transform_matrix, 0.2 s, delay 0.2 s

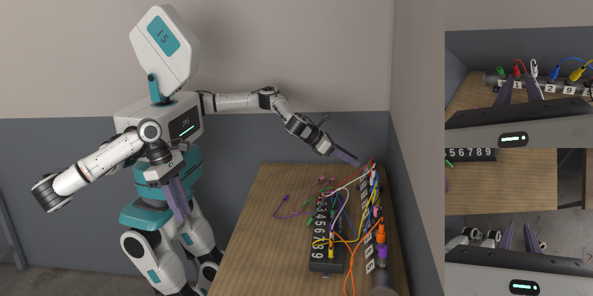R 336 -360 1049, 24 0 -97, 0 -100 0, 27. L 711 200 993, 71 34 -61, 43 -90 0, 31. Base. Camera 942 -1180 1659, -45 81 -39, 89 44 -11
right matrix: 0.970 0.000 0.245 0.336 -0.001 -1.000 0.001 -0.360 0.245 -0.001 -0.970 1.049; gripper: 0.027
left matrix: 0.552 0.434 0.712 0.711 0.269 -0.901 0.340 0.200 0.789 0.004 -0.614 0.993; gripper: 0.031
base: 0.000 0.000 0.000

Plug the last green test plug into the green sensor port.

right matrix: 0.969 0.000 0.245 0.335 -0.001 -1.000 0.001 -0.361 0.245 -0.001 -0.969 1.049
left matrix: 0.726 0.378 0.574 0.643 0.294 -0.926 0.238 0.121 0.622 -0.003 -0.783 1.008
